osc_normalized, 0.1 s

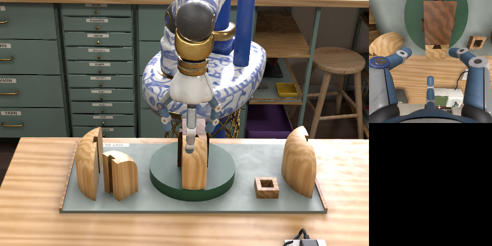R 586 236 168, -1 -2 -100, 10 100 -2, 84, tips 0 -51 146, 43 25 147, -43 25 146. Camera 1491 591 794, -79 -32 -53, -39 92 3

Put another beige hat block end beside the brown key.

[0.053, -0.133, 0.009, -0.048, -0.043, 0.049, -0.20, 0.000, 0.000, 0.000, 0.000, 0.000, 0.000, 0.000, 0.000, 0.000]
